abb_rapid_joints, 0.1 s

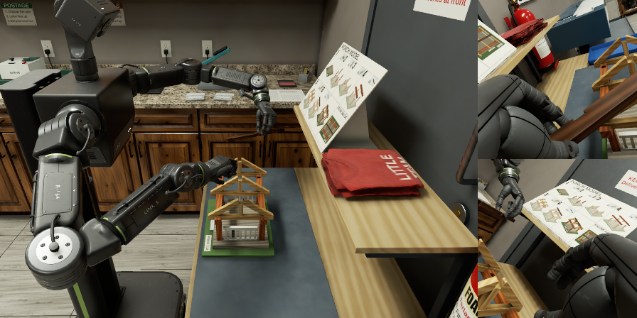R joints 22 66 -34 135 50 -28 23, 447 -117 297, 35 46 -81, 61 55 57, 30, tips 13 18 104, 20 61 106, 5 61 105, -9 34 56, -18 33 50. L joints 86 53 -94 71 143 -63 -54, 570 226 282, -18 -35 -92, -49 84 -23, 17, tips 14 -27 105, 18 -57 107, 3 -55 106, -8 -34 56, -18 -33 50. Torso joints 747. Base. Camera 481 -918 812, 0 87 -50, 100 0 0
T_ROB_R: MoveAbsJ [22.4,65.7,-34.5,135.5,50.1,-27.9,23.0], vmax, fine, tool0;
T_ROB_R: g_MoveTo 30.0;
T_ROB_R: Set_thumb [12.9,18.2,104.4];
T_ROB_R: Set_index [19.7,60.8,105.7];
T_ROB_R: Set_middle [5.4,60.8,105.2];
T_ROB_R: Set_ring [-8.5,34.0,55.8];
T_ROB_R: Set_little [-18.0,32.8,50.5];
T_ROB_L: MoveAbsJ [86.1,52.7,-93.9,70.7,142.5,-62.6,-54.1], vmax, fine, tool0;
T_ROB_L: g_MoveTo 16.7;
T_ROB_L: Set_thumb [14.4,-26.9,105.5];
T_ROB_L: Set_index [17.7,-57.0,107.3];
T_ROB_L: Set_middle [2.8,-55.4,105.5];
T_ROB_L: Set_ring [-8.1,-33.9,55.7];
T_ROB_L: Set_little [-17.9,-32.7,50.5];
Set_torso [747.1];
Set_base [0.0,0.0,0.0];

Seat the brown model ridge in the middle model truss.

T_ROB_R: MoveAbsJ [21.2,50.3,-33.9,140.2,25.5,-41.7,26.4], vmax, fine, tool0;
T_ROB_R: g_MoveTo 30.3;
T_ROB_R: Set_thumb [12.5,18.0,105.1];
T_ROB_R: Set_index [19.6,61.1,105.9];
T_ROB_R: Set_middle [5.4,60.2,105.4];
T_ROB_R: Set_ring [-8.5,33.9,56.2];
T_ROB_R: Set_little [-17.6,32.6,50.7];
T_ROB_L: MoveAbsJ [88.4,53.3,-92.1,70.9,145.4,-60.7,-43.1], vmax, fine, tool0;
T_ROB_L: g_MoveTo 1.8;
T_ROB_L: Set_thumb [14.9,-31.8,104.3];
T_ROB_L: Set_index [17.5,-54.5,106.7];
T_ROB_L: Set_middle [2.7,-53.9,105.3];
T_ROB_L: Set_ring [-8.2,-33.4,55.1];
T_ROB_L: Set_little [-17.5,-32.8,50.0];
Set_base [0.0,-0.1,0.0];
